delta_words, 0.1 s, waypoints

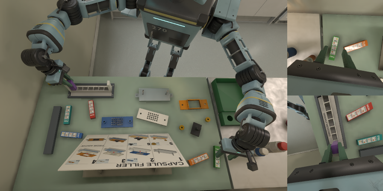R -345 698 377, 26 97 0, 2 0 -100, 19. L 413 718 23, -5 95 -31, -98 1 19, 46. Base. Camera 799, 5 91 41, 100 -6 0

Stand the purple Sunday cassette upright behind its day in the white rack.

R down 2 close 5 L up 1 B500500500
